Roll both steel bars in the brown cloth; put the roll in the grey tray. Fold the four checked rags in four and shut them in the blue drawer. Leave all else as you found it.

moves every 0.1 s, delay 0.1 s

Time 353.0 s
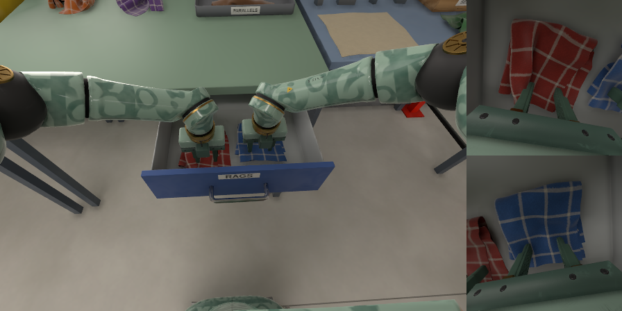C556 R522638349499599516600500507050e573544311 L482640340500600508600500507040e428550303 E497556

L500500505503500500500
hold
L500500500
hold
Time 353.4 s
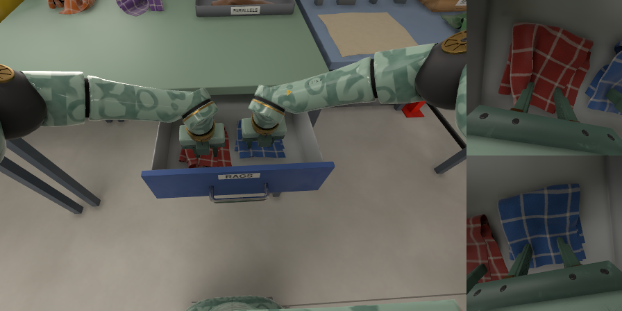C556 R522638352499598521600500507050e573544311 L482639343499599514600500507040e428549303 E497556

hold
R501500500
hold
R501500500
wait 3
R500500504502500500500 L500500505503500501500
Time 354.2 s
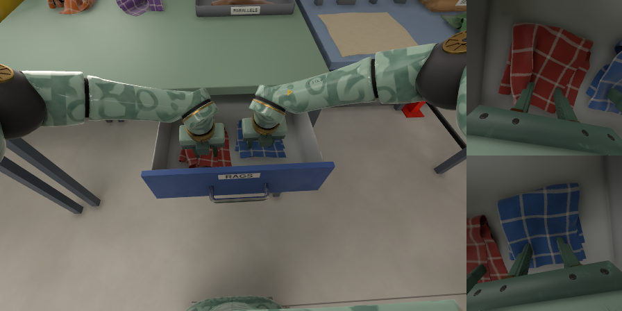C556 R522638352499598521600500506050e573544310 L482639343499599514600500507040e428549302 E497556

R499500508505500501500 L499500510506500501500
R499500512508500501500 L499500515509501501500
R499500514509500501500 L499500519511501501500e503498501
R498500515510500501500 L499499521512500501500e504498501
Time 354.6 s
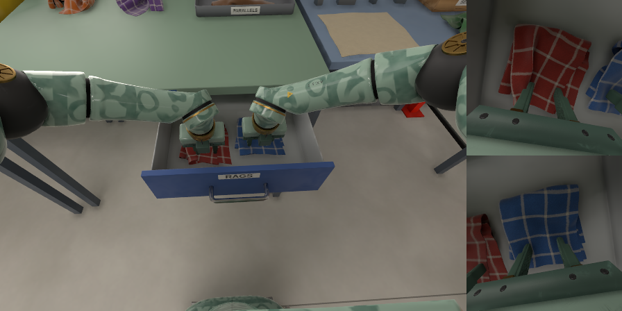C556 R522638355498596528600500506050e573544310 L482639347498598522600500506040e428549303 E497556

R498499516511500501500 L499499522513500501500
R499499516511500501500 L499499521513500501500
R499499516510500501500e494502501 L499499520512500500500
R499499516510500500500e494502500 L498499521512500500500
